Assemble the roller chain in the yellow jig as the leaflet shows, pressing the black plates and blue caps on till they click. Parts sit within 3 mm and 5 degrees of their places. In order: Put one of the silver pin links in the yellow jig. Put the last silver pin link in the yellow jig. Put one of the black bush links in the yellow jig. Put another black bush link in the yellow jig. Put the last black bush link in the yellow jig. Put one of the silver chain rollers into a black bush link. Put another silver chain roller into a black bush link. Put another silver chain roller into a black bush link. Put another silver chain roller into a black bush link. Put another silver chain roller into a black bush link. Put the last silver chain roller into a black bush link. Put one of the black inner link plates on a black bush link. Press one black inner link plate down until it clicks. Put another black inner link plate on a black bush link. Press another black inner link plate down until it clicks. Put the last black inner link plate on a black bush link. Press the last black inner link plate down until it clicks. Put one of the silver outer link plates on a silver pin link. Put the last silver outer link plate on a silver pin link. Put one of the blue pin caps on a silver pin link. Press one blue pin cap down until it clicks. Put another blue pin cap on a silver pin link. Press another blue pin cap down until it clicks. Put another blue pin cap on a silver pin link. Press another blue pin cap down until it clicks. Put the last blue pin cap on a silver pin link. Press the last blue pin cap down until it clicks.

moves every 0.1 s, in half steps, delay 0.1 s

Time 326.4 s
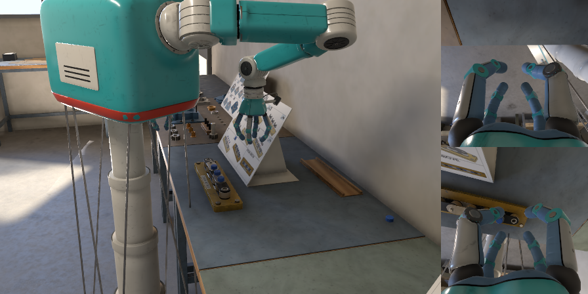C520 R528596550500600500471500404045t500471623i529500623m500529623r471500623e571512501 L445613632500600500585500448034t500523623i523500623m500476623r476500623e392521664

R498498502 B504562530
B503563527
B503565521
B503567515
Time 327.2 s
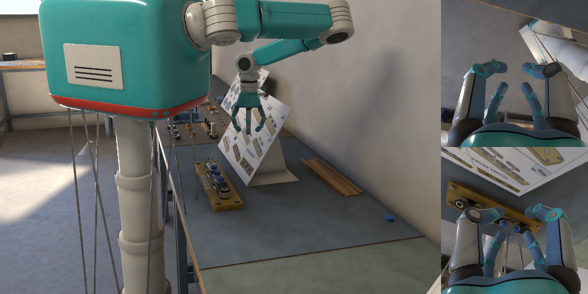C520 R526596572500600500493500400045t500471623i529500623m500529623r471500623e579512533 L428613634500600499595500467034t500523623i523500623m500476623r476500623e369521654

B501570499
R500498500
L500498500
hold
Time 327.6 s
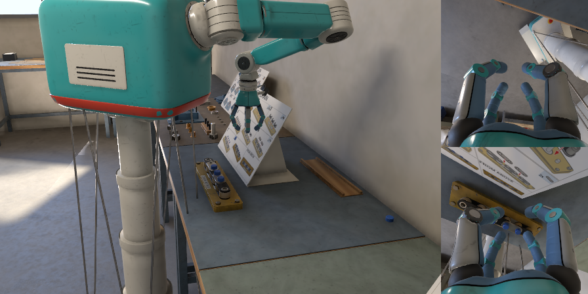C520 R525596575500600500496500400045t500471623i529500623m500529623r471500623e580512538 L425613634500600499595500470034t500523623i523500623m500476623r476500623e366521652

hold
hold
hold
hold
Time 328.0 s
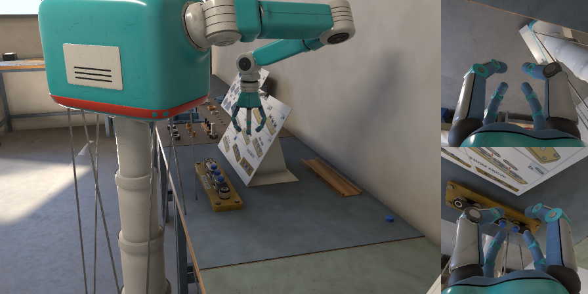C520 R525596572500600500494500400045t500471623i529500623m500529623r471500623e579512534 L427612634500600500595500468034t500523623i523500623m500476623r476500623e368521654

hold
hold
B500500500
R496496499 L493496496 E494500
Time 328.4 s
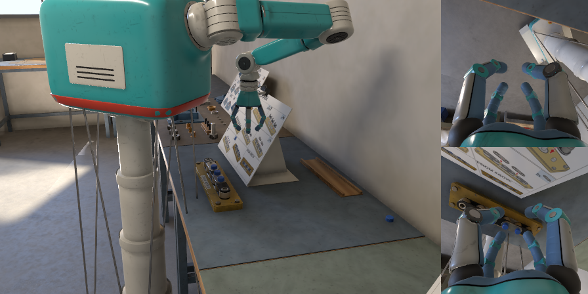C520 R526596572500600499492499400045t500471623i529500623m500529623r471500623e579512533 L428613635500600499594500466034t500523623i523500623m500476623r476500623e370521655

R493496515500496500500 L484500503500496500500 E476500
R498500518 L489502502 E450499
R501498496 L500496494 E421498
R503496482500502500500 L508494492 E393497
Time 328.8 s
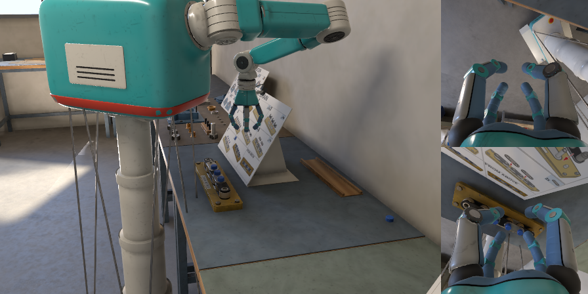C520 R524596578500600500498500400045t500471623i529500623m500529623r471500623e579512540 L423613635500600499596500472034t500523623i523500623m500476623r476500623e364521652

R503496486 L510496500500502500500 E369496
R502498496500502500500 E351496
L504498502500502500500 E339496
E334496
